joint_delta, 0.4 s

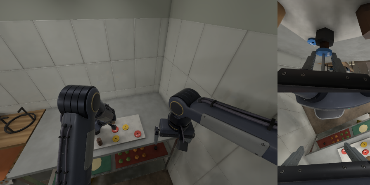R joints -41 1 -4 112 -16 79 42, 295 -107 1121, 0 0 -100, 0 100 0, 110. L joints -23 45 -32 108 -70 43 133, 485 351 913, 18 66 -73, -97 26 0, 42. Torso joints 533. Base. Camera 58 7 1560, 78 6 -62, 8 -100 0

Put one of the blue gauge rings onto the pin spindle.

L500496503500505502494521 B500500500
